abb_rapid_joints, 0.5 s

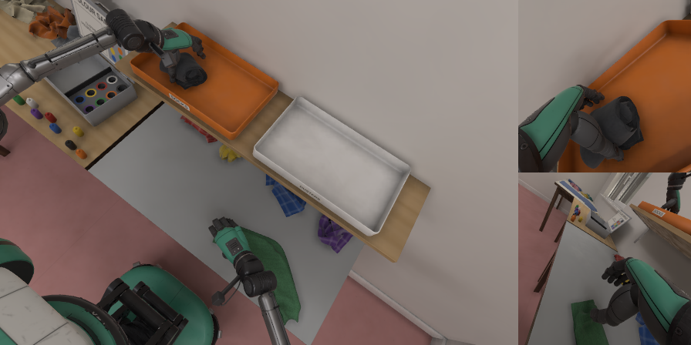R joints 72 68 -81 122 100 -29 -32, 430 -75 123, 12 32 -94, 32 88 34, 60, tips 15 9 124, 21 84 125, 4 85 125, -13 85 122, -28 86 110. L joints -48 145 54 58 112 -49 14, 722 277 356, 13 -2 -99, -99 9 -13, 96, tips 15 11 123, 21 -104 125, 4 -104 125, -13 -105 121, -27 -100 104. Torso joints 224. Base. Camera 322 -179 978, 38 15 -91, 58 -81 11
T_ROB_R: MoveAbsJ [71.8,68.2,-80.7,122.4,99.9,-28.8,-32.4], vmax, fine, tool0;
T_ROB_R: g_MoveTo 59.9;
T_ROB_R: Set_thumb [15.1,9.5,124.3];
T_ROB_R: Set_index [20.9,84.2,125.3];
T_ROB_R: Set_middle [4.1,84.6,125.5];
T_ROB_R: Set_ring [-12.5,85.1,122.0];
T_ROB_R: Set_little [-27.7,86.4,109.6];
T_ROB_L: MoveAbsJ [-47.7,145.4,53.6,58.4,111.7,-48.6,13.9], vmax, fine, tool0;
T_ROB_L: g_MoveTo 96.0;
T_ROB_L: Set_thumb [15.0,10.7,123.4];
T_ROB_L: Set_index [20.8,-104.0,124.8];
T_ROB_L: Set_middle [4.3,-103.8,125.2];
T_ROB_L: Set_ring [-12.8,-104.5,121.5];
T_ROB_L: Set_little [-27.1,-100.2,104.4];
Set_torso [224.5];
Set_base [0.0,0.0,0.0];

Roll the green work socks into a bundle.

T_ROB_R: g_MoveTo 60.1;
T_ROB_R: Set_thumb [15.2,9.3,124.3];
T_ROB_R: Set_index [20.9,84.4,125.3];
T_ROB_R: Set_middle [4.2,84.7,125.5];
T_ROB_R: Set_ring [-12.5,85.3,122.1];
T_ROB_R: Set_little [-27.4,86.1,109.5];
T_ROB_L: MoveAbsJ [-47.5,145.5,53.8,58.1,111.9,-48.9,13.7], vmax, fine, tool0;
T_ROB_L: Set_thumb [15.1,10.1,123.1];
T_ROB_L: Set_index [20.7,-104.0,125.0];
T_ROB_L: Set_middle [4.4,-104.1,125.1];
T_ROB_L: Set_ring [-12.7,-104.4,121.4];
T_ROB_L: Set_little [-27.8,-103.2,102.4];
Set_base [0.0,-0.1,0.0];
